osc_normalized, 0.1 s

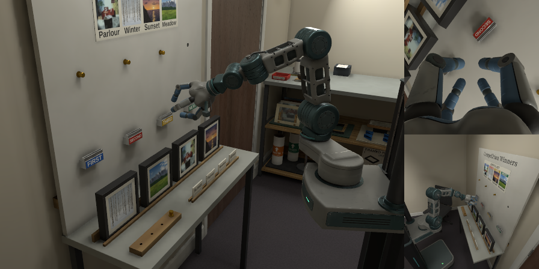R 626 -180 365, 76 -34 -55, 50 -23 83, 44, tips 0 -31 157, 32 0 157, 0 31 157, -32 0 157. Camera 447 1151 809, 6 -92 -38, -100 -7 1

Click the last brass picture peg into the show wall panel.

[-0.015, 0.103, -0.102, 0.039, 0.079, 0.000, 0.45, 0.000, 0.000, 0.000, 0.000, 0.000, 0.000, 0.000, 0.000, 0.000, 0.000, 0.000, 0.000]
